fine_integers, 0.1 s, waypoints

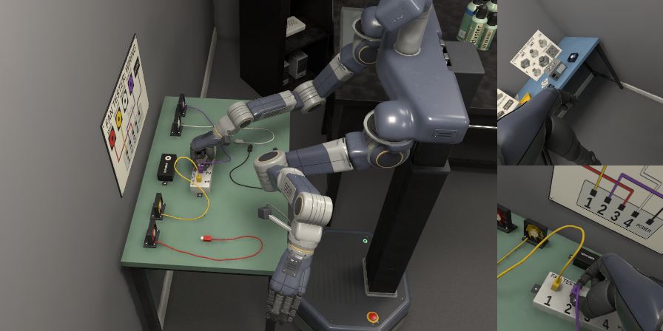R 598 2 59, 7 24 -97, 100 -6 6, 2, tips 16 34 124, 16 58 126, 7 45 63, -10 43 56, -22 42 51. L 326 557 256, 0 -1 -100, -37 -93 1, 96, tips 15 12 123, 21 -106 124, 4 -106 125, -13 -107 122, -28 -104 102. Base. Camera 367 1136 1358, 4 -66 -75, -100 -7 0
59837,202,5924,-21708,-20644,-3392,225,1573,3426,12408,1622,5816,12579,659,4485,6267,-1023,4286,5605,-2192,4219,5108,32552,55706,25568,30799,-5876,-25,9600,1507,1200,12309,2108,-10566,12423,401,-10620,12530,-1253,-10690,12154,-2813,-10437,10222,0,0,0

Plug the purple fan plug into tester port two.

59794,74,5000,-21500,-20732,-3011,0,1980,7217,10505,2368,2061,10381,656,4483,6251,-977,4317,5597,-2152,4131,5176,32643,55689,25577,30816,-5914,-49,9600,1507,1200,12309,2108,-10566,12423,401,-10620,12530,-1253,-10690,12154,-2813,-10437,10222,91,-6,-7
